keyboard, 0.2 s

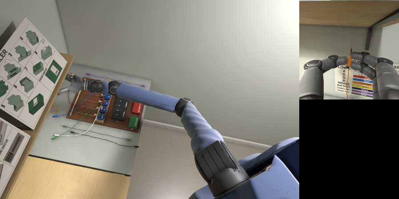R -425 1151 829, -100 1 3, 3 0 100, 6, tips 0 -15 159, 15 12 160, -15 14 160. Base. Camera 1557, 10 83 55, 99 -12 0

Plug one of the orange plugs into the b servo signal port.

> d4 f1 w28 x6
